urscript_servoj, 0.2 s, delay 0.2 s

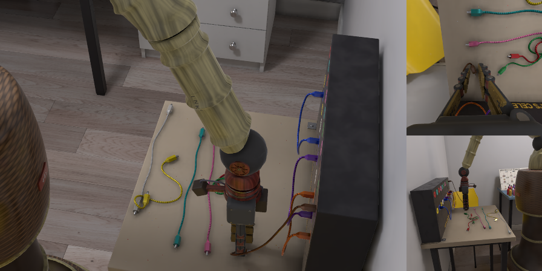R joints 8 40 37 78 0 24 -5, 622 -82 800, 2 0 -100, 5 100 0, 22. Torso joints 324. Camera 603 -798 1878, -5 68 -73, 100 7 -1
servoj([0.1395, 0.6973, 0.6440, 1.3572, 0.0057, 0.4138, -0.0921])
rq_move(212)
set_torso([0.324])

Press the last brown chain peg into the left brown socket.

servoj([0.1453, 0.7066, 0.6437, 1.3498, 0.0113, 0.4138, -0.2164])
